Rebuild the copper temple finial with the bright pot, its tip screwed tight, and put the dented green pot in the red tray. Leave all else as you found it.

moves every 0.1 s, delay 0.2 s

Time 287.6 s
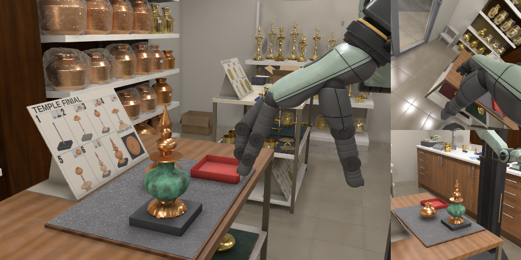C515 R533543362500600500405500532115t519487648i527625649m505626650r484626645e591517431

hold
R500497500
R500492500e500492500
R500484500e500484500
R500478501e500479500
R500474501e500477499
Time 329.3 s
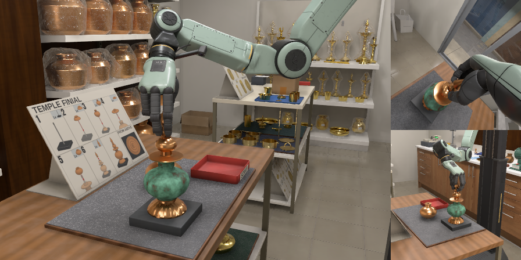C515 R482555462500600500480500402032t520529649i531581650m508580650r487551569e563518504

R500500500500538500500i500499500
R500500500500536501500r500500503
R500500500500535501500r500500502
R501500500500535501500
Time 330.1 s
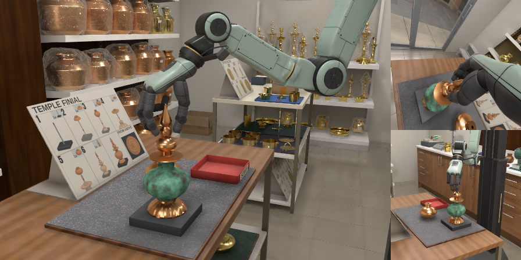C515 R482555462500600499402500483034t520529649i531583650m508583650r487548580e586529500

R500500500501535500500
R500500500501535500500
R500500499501537500500
R500500499501539499500
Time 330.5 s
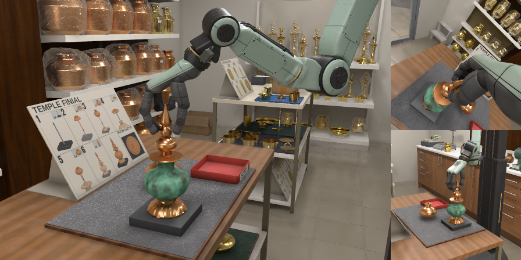C515 R482555462499600499407500536034t520529649i531583650m508583650r487548580e584528493

R500500499501539499500
R500500499501540499500
R500500500501541499500
R500499500501532499500
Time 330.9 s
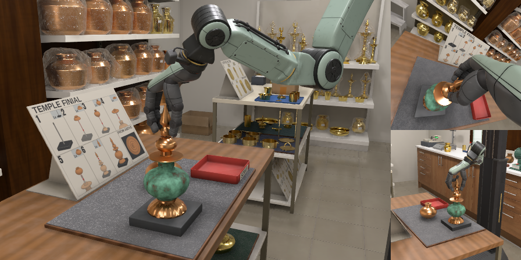C515 R482556462499600499443500582034t520529649i531583650m508583650r487548580e574521483

R500498500501515499500
hold
hold
hold
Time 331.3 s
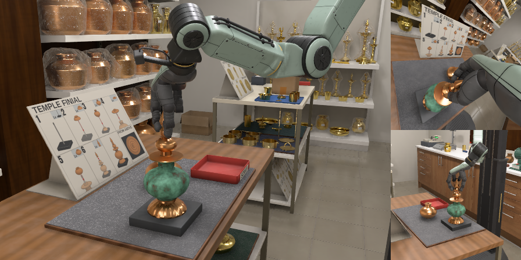C515 R482555462499600500470500595034t520529649i531583650m508583650r487548580e567515479

Rt500504500i500497500m500496500
Rt500506500i500495500m500495500
Rt500506500i500495500m500495500
Rt500505500i500495500m500495500
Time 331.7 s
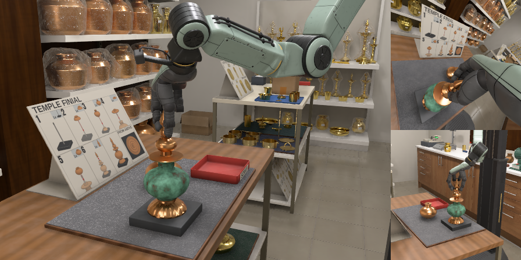C515 R482555462500600500469500595028t520532649i531580650m508579650r487548580e567515479

Rt500500499i500495500m500495500
Ri500495500m500495500
Rt500505499i500499499m500499499
Rt501511498i500498499m500498498r500501498
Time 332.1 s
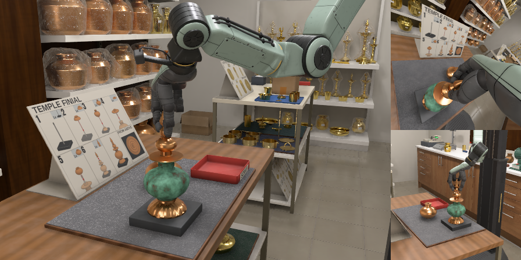C515 R482555462500600500469500595023t520533649i531575650m508575650r487548580e567515479

Rt501516497i499497499m500496498r500500496
Ri499495499m500495498
R500500501500491500500i499494498m500494497r500500496
R500501501500474500500r500500497
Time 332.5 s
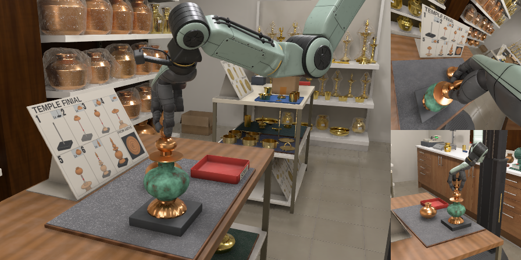C515 R482555462500600500469500595020t520536649i531575650m508576650r487548576e567515479

R500500501500462500500r500500497
R500500501500459501500m500494498r500501497
R500500501500460501500
R499500501500460501500r500501497
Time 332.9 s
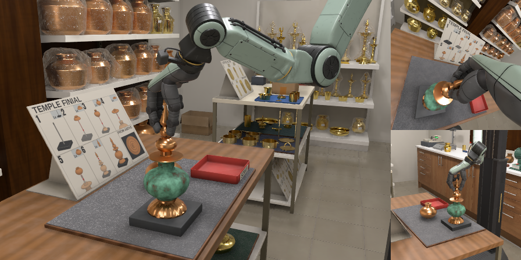C515 R482555462500600500427500569020t521536649i531575650m508575649r487549572e578523486

R499500501499462501500
R500500501499463500500r500501497
R499500500500464500500
R499500500500465501500
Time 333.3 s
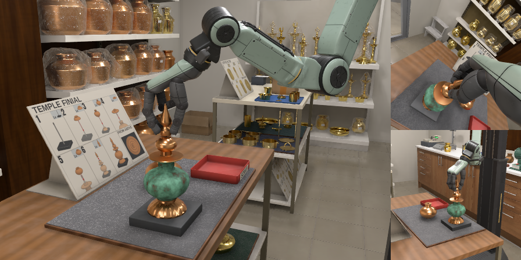C515 R482555462500600500401500517020t521536649i531575650m508575649r487550569e585529495

R499500500499465501500t499513496r500502499
R499500500499465500500
R499500500499465500500
R499500500499465500500
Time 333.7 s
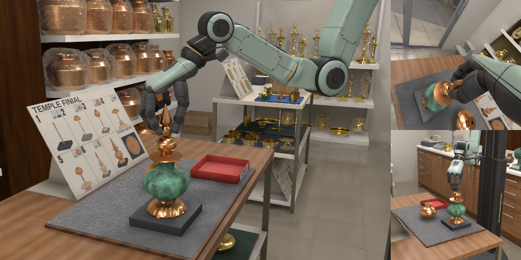C515 R482555462500600501407500464020t521536649i531575650m508575649r487552567e585529501

R499500500499465500500
R499500500499463500500
R499500500500462500500
R499501500500461499500
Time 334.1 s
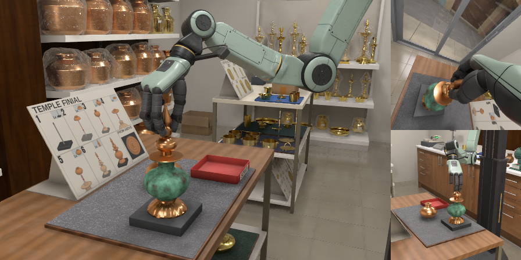C515 R482555462499600500439500421020t521536649i531575650m508575649r487552567e577526504

R499500500500460499500
R499500500499459499500
R500500499500458499500
R500500500500458499500
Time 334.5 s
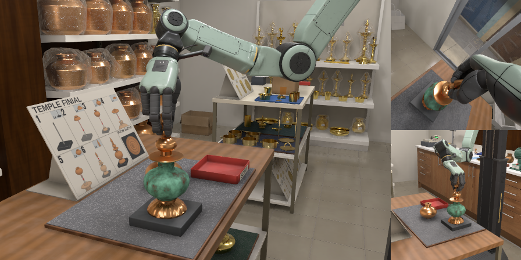C515 R482555462499600500495500400020t521536649i531575650m508575649r487552567e562517504

R500500499500461499500
R500500499500476499500t498513497
R500500500500492499500
hold
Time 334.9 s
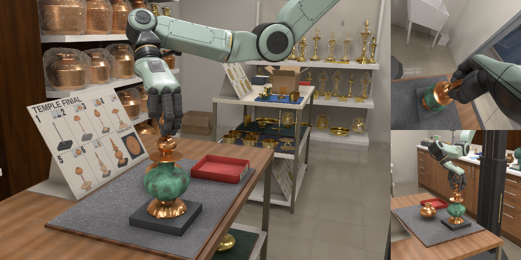C515 R482555462499600500546500411020t521536649i531575650m508575649r487552567e548505500

R500500500500500500500
Rt499510498i499496499m500496499
R500500499500501500500t500503499i500499499m500499499
R500500499500502500500t500499500i500501500m500500499
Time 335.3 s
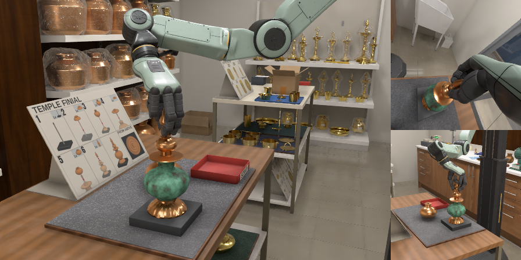C515 R482555462500600500547500412020t520536649i531575650m509575650r487552567e548505500

R500500500500502500500m500501500
R500500500500505500500i500501500
R500500500500519500500t500499500i500501500m500501500
R500500500500534500500t500497500i500503500m500503500
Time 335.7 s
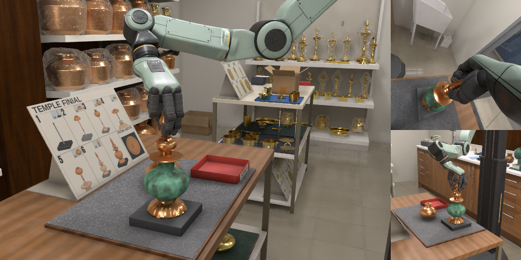C515 R482555462500600500543500410023t521534649i531577650m509576650r487552567e549506501

R501500500500540500500t500495499i500506500m500506500r500498504
R502500500499541500500r500497507
R501500500499541501500t499498500i500503500r500497508
R500501500500540501500r500499507
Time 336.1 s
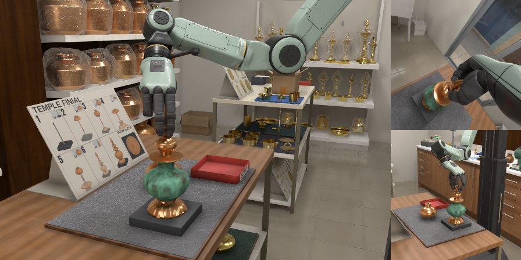C515 R482555462500600500488500401033t520530648i531582650m509582650r487550571e563518504

R500501500500539500500r500499505
R500500500500538500500r500500504
R500500500500536501500
R501500500500535501500
